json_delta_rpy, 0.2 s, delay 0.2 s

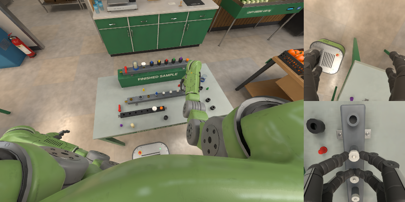R 551 -377 904, 0 -1 -100, -100 0 0, 16, tips 18 -16 147, 18 16 147, -18 7 144, -18 -8 144. L 248 491 968, 0 0 -100, 94 33 0, 126, tips 18 74 147, 18 -74 147, -18 -74 147, -18 74 147. Base. Head -10 62. Camera 97 -11 1638, 46 -8 -88, -18 -98 0

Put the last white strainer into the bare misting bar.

{"right": {"position": {"x": -0.2, "y": 0.2, "z": -2.5}, "grip": 0.14, "thumb": {"thumb_x": 0.0, "thumb_y": -2.9, "thumb_z": 0.7}, "index": {"index_x": 0.0, "index_y": 4.4, "index_z": 1.4}, "middle": {"middle_x": 0.0, "middle_y": -1.1, "middle_z": 0.4}, "ring": {"ring_x": 0.0, "ring_y": 1.0, "ring_z": 0.4}}}
